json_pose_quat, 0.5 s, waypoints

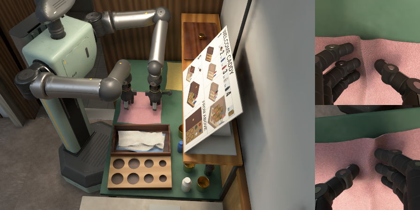R 305 107 818, -2 1 -100, -39 92 1, 22, tips 0 -21 145, 23 19 147, 0 19 146, -23 28 146. L 453 172 818, -1 2 -100, 41 -91 -2, 20, tips 0 19 144, 23 -28 146, 0 -18 146, -23 -18 146. Base. Camera 908 -696 2065, -28 55 -78, 89 45 0
{"right": {"position": [0.305, 0.107, 0.818], "rotation": [0.010, 0.201, -0.980, -0.005], "gripper": 0.022, "thumb": [0.000, -0.021, 0.145], "index": [0.023, 0.019, 0.147], "middle": [0.000, 0.019, 0.146], "ring": [-0.023, 0.028, 0.146]}, "left": {"position": [0.453, 0.172, 0.818], "rotation": [0.010, -0.978, -0.208, 0.003], "gripper": 0.020, "thumb": [0.000, 0.019, 0.144], "index": [0.023, -0.028, 0.146], "middle": [0.000, -0.018, 0.146], "ring": [-0.023, -0.018, 0.146]}, "base": [0.000, 0.000, 0.000]}

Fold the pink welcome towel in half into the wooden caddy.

{"right": {"position": [0.305, 0.108, 0.816], "rotation": [0.012, 0.201, -0.980, -0.005], "gripper": 0.000, "thumb": [0.000, -0.004, 0.139], "index": [0.023, 0.009, 0.144], "middle": [0.000, 0.008, 0.144], "ring": [-0.023, 0.011, 0.144]}, "left": {"position": [0.453, 0.172, 0.816], "rotation": [0.007, -0.978, -0.207, 0.005], "gripper": 0.000, "thumb": [0.000, 0.005, 0.138], "index": [0.023, -0.012, 0.144], "middle": [0.000, -0.009, 0.144], "ring": [-0.023, -0.008, 0.144]}}
